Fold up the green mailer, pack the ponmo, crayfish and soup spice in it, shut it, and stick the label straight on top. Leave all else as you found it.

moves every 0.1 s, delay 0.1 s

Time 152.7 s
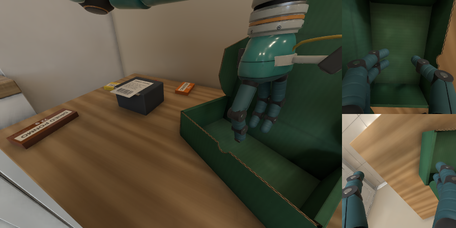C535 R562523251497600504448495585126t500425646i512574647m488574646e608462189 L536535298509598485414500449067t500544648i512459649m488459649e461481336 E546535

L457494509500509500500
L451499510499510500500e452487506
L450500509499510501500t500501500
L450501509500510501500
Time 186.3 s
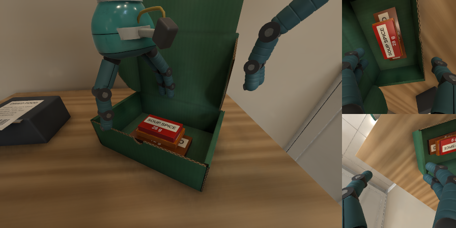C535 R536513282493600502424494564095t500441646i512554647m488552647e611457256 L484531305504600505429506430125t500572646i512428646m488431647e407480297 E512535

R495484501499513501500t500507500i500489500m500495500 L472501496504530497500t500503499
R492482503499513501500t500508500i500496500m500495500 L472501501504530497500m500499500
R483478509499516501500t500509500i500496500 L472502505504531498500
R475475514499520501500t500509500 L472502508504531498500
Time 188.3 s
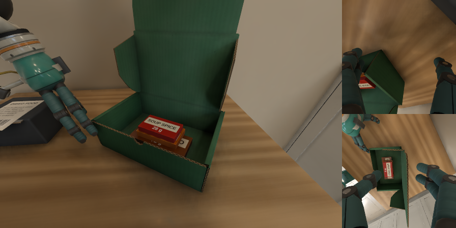C535 R485485330488599506543500590064t500459646i512540647m488539646e547441277 L446547313529596501443517580126t500575645i512426646m488426646e372473269 E512535

hold
hold
R496499490e506495499
R492499478e510493499
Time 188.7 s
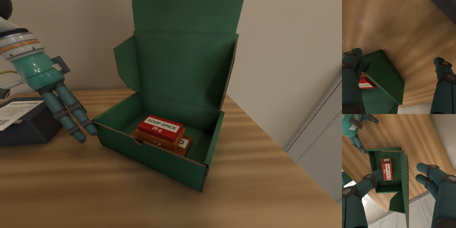C535 R484487330487599506543500590064t500459646i512540647m488539646e547442277 L446547313529596501443517580126t500575645i512426646m488426646e371473269 E512535

R489500472e510494499
R487502471
R485505470 L500501500
R484505469
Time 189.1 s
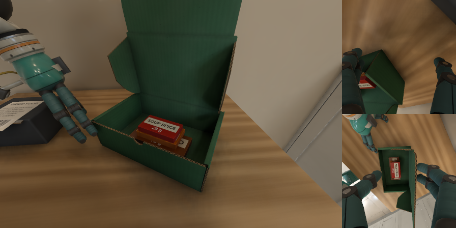C535 R479488318487599507543499590064t500459646i512540647m488540646e551440277 L446547313529596501443517580126t500575645i512426646m488426646e371473269 E512535

R484509469
R485512469
R485515469
R486515471e496500500
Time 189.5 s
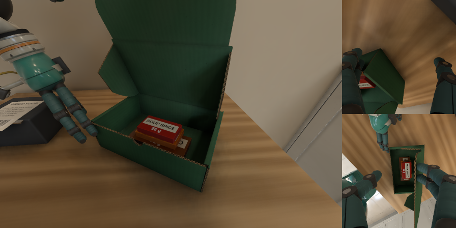C535 R472492304487599507543499590065t500459646i512540647m488541646e551440277 L446547313529596501443517580126t500575645i512426646m488426646e371473269 E512535

R491510482
hold
Rm500498501
hold
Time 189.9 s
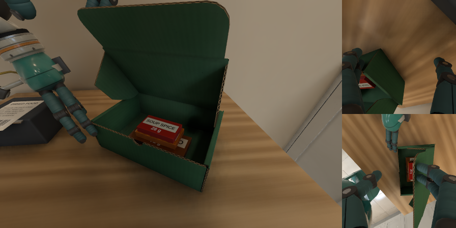C535 R469495298487599507543500590065t500459646i512540647m488541646e550440277 L446547313529596501443516580126t500575645i512426646m488426646e371473269 E512535

R498502498m500497500
R493512486
R487523474500499500500m500496500
R486530471
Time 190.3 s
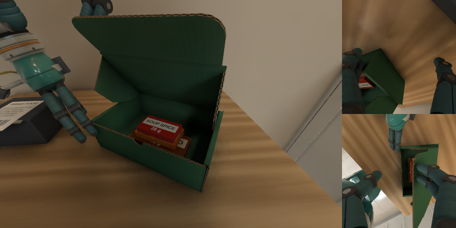C535 R467499293487599506543500590065t500459646i512540647m488541647e549441277 L446547313529596501443516580126t500575645i512426646m488426646e371473269 E512535

R487533473
R489535477m500497500
R491536480500498500500 L499498501m500501501
R495534482499490500500e494516502 L490488502e496486496
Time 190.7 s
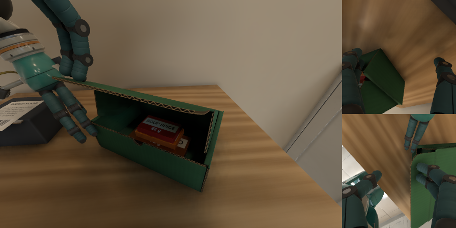C535 R462513282487599506542500591065t500459646i512540647m488540647e545446278 L446547313529596501443516580126t500575645i512426646m488426646e371473269 E512535

R499531484499482500500 L482477504500498501500
R504526488500477501500m500497499 L484472505501490502500
R506520491500474501500 L491473506502482504500m500500499
R508515495500473500500 L498475506502475507500
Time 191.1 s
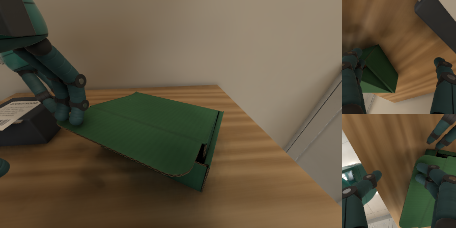C535 R463527275486599502509500600064t500459646i512540647m488538646e545456279 L440536316525596507431513571126t500575645i512426646m488427647e369463265 E512535

R508512497500474500500m500499500 L503478507502472508500
R508511497500474499500m500501500 L509481509503472507500m500499500
R508510498500475499500 L516484511503476506500
R508508500501475498500m500502501e502502500 L530492515501486503500
